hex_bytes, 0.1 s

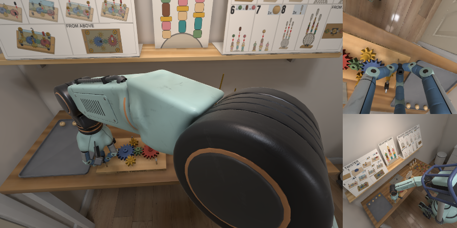R -232 444 271, -10 99 -2, -99 -10 5, 10, tips 0 -13 146, 12 7 147, -10 6 146. Base. Head -3 42. Camera 518, 0 67 74, 100 0 0

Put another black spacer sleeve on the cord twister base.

7FE7FA845800800800FFF800800800800800800800800800800800800800800
